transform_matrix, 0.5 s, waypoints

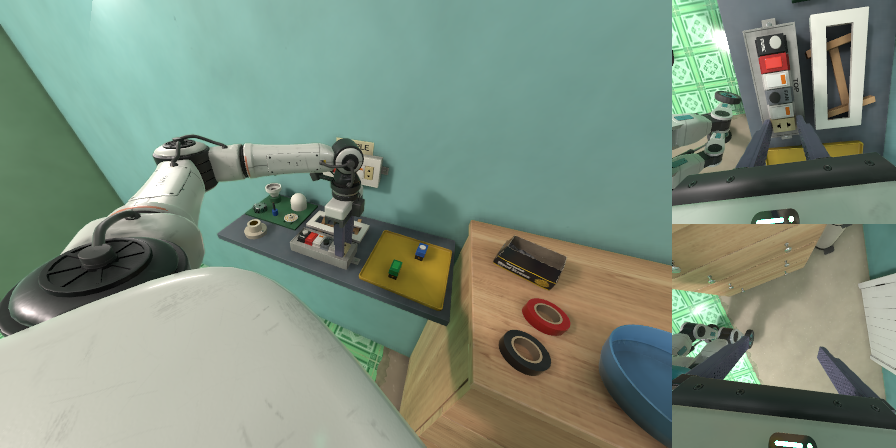R 307 -523 1064, 0 0 -100, 0 -100 0, 128. L 414 424 906, 0 0 -100, 88 47 0, 46. Base. Head 53 38. Camera 122 69 1343, 47 63 -61, 80 -60 0
right matrix: 1.000 0.000 0.000 0.307 0.000 -1.000 0.000 -0.523 0.000 0.000 -1.000 1.064; gripper: 0.128
left matrix: -0.469 0.883 -0.002 0.414 0.883 0.469 0.002 0.424 0.002 -0.001 -1.000 0.906; gripper: 0.046
base: 0.000 0.000 0.000
head: 0.929 0.662

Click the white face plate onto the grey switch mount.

left matrix: -0.468 0.884 -0.004 0.416 0.884 0.468 0.001 0.427 0.002 -0.003 -1.000 0.929; gripper: 0.049
head: 0.927 0.663
